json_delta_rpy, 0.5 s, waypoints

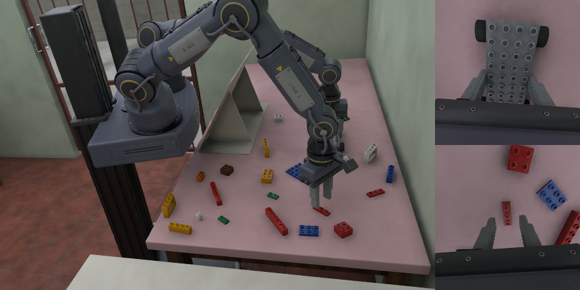R 486 -379 785, 0 -1 -100, -82 -57 0, 37. L 612 -32 772, 0 0 -100, 97 -26 0, 63. Base. Camera 268 -1120 1417, -3 86 -50, 99 -4 -14

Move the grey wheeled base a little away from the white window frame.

{"right": {"position": {"x": 0.0, "y": 0.1, "z": 0.1}}, "left": {"position": {"x": -44.0, "y": -3.2, "z": 36.7}, "rotation": {"roll": 0.0, "pitch": -0.2, "yaw": -0.5}, "grip": 0.48}, "base": {"forward": 0.1, "left": -0.1, "turn_left": 0.0}}
